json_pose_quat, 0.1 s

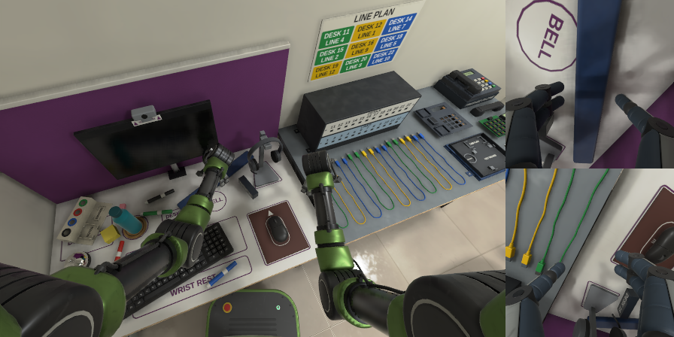R 552 -236 885, 0 -1 -100, -81 59 -1, 72, tips 0 -45 145, 12 44 147, -12 44 147. L 637 161 796, 0 0 -100, 72 70 0, 75, tips 0 47 145, 12 -45 147, -12 -45 147. Base. Head 0 57. Camera 105 -1 1689, 54 0 -84, 0 -100 0
{"right": {"position": [0.552, -0.236, 0.885], "rotation": [0.001, 0.452, -0.892, 0.004], "gripper": 0.072, "thumb": [0.000, -0.045, 0.145], "index": [0.012, 0.044, 0.147], "middle": [-0.012, 0.044, 0.147]}, "left": {"position": [0.637, 0.161, 0.796], "rotation": [0.001, 0.390, 0.921, 0.002], "gripper": 0.075, "thumb": [0.000, 0.047, 0.145], "index": [0.012, -0.045, 0.147], "middle": [-0.012, -0.045, 0.147]}, "base": [0.000, 0.000, 0.000], "head": [0.000, 0.996]}

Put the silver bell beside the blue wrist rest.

{"right": {"position": [0.551, -0.236, 0.885], "gripper": 0.073, "thumb": [0.000, -0.046, 0.145], "index": [0.012, 0.045, 0.147]}, "left": {"position": [0.605, 0.175, 0.842], "rotation": [0.019, 0.351, 0.936, -0.019], "gripper": 0.114, "thumb": [0.000, 0.066, 0.146], "index": [0.012, -0.067, 0.147], "middle": [-0.012, -0.066, 0.147]}, "head": [0.001, 0.996]}
